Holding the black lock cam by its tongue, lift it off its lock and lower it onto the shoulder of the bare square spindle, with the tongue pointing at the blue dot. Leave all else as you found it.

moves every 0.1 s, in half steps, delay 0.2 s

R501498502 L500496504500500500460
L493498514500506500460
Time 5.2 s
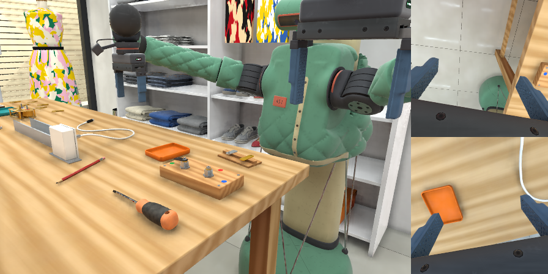C516 R446534475500600500431500573110e426495599 L543515344500600500431500572110e662480385

L483500527500514500460
L467502545501526497460
R500498504 L453502563501536497467e448492496
L439508580501546497500e440490497
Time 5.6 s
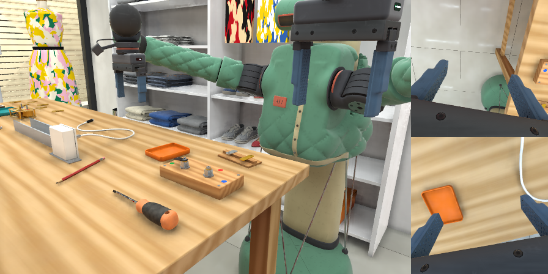C516 R446534474500600500431500573110e426495598 L541516348500600500436500577075e661480385

L430510595501552497500e431490497
L424514602502554495500e418492496
L420516603502556495500e412492498
L420522603502556495500e407494500
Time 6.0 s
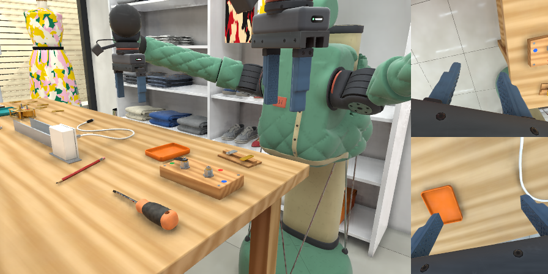C516 R446534475500600500431500573110e426495599 L528518364503600501464500593052e652477385

L423522600501556497500e408498502
L424526602501556497500e404500504
L426528601500556496500e403502506
L425534599498556496500e399506508
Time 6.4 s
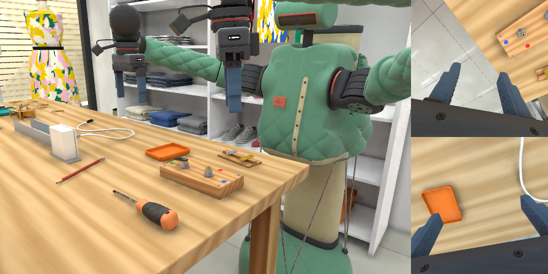C516 R446534475500600500431500573110e426495599 L511523385506600500504500600052e636475385

L424542597498556496500e394512510
L428548591499550498500e398518511
L436554584499544498500e405522512
L447558570499536498500e417528509
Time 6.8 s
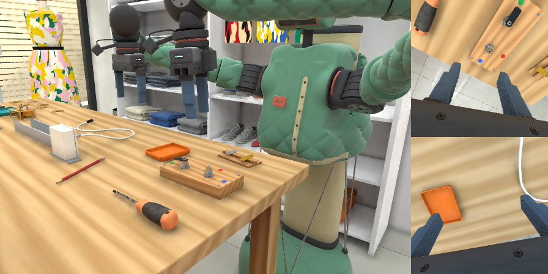C516 R445534475500600500431500573110e426495599 L495531405509600496543500590052e618475387

L463558551499526498500e432532505
L477554534500516500500e452532501
L490546517e469528498
L498528505
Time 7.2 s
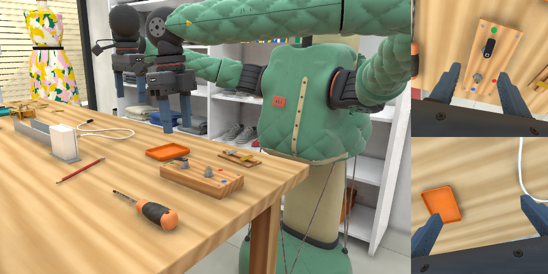C516 R445534475500600500431500573110e426495599 L485543418509599493562500578052e603478389

L503510501
hold
hold
hold
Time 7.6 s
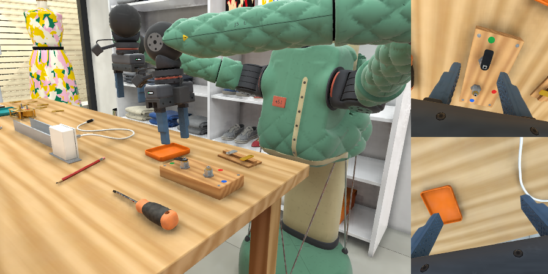C516 R445534475500600500431500573110e426495599 L484549419509599493564500577052e600481389

hold
hold
L506494498
hold
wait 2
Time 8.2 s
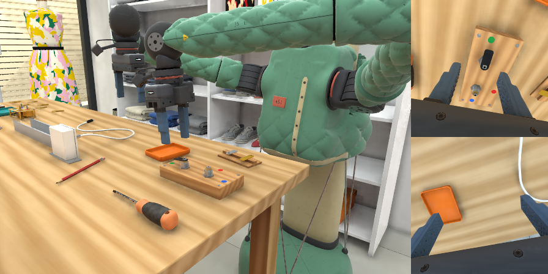C516 R445534475500600500431500573110e426495599 L484549419509599493563500577052e600481389

R503496501 L506506508500502500481
L507516517
L507528517
L505534513500502500500
